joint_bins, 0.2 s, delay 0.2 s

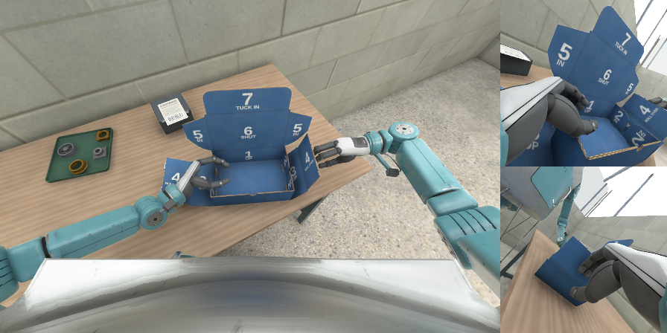R joints 30 33 -22 63 117 -91 -100, 422 -202 90, -6 66 -75, -6 74 67, 31, tips 15 24 125, 21 70 125, 4 70 125. L joints 17 46 -63 99 58 19 51, 396 76 72, 13 -95 -28, -98 -9 -15, 34, tips 18 -23 124, 21 -72 125, 6 -73 125. Torso joints 356. Base. Head 0 60. Camera 117 0 595, 50 0 -87, 0 -100 0

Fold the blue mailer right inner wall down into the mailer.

126 119 125 133 123 137 131 85 128 128 128 128 128 128 128 129 129 128 128 128 128 128 128 128 93 128 128 128 128 128 128 128 128 128 128 128 128 128 128 128
